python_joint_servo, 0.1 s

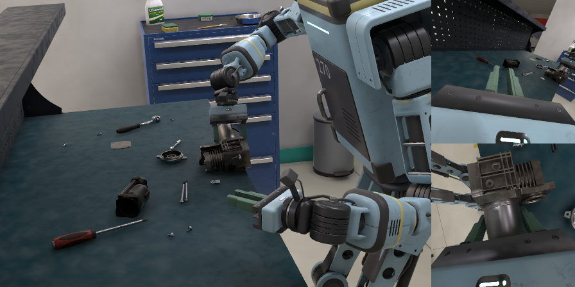R joints 45 79 -62 123 -93 49 -55, 314 -287 47, 4 49 -87, 100 -4 2, 70. L joints 2 10 30 114 -79 69 -74, 403 309 156, 71 -70 0, -70 -71 0, 18. Torso joints 480. Base. Camera 593 1445 697, -13 -93 -34, -99 15 -5
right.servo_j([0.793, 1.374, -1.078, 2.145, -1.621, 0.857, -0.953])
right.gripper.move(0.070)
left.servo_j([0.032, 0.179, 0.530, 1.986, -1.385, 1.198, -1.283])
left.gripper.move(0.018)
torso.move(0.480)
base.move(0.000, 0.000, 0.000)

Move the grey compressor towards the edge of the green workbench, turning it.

right.servo_j([0.781, 1.372, -1.081, 2.137, -1.616, 0.840, -0.967])
right.gripper.move(0.060)
left.servo_j([0.031, 0.180, 0.532, 1.981, -1.382, 1.200, -1.287])
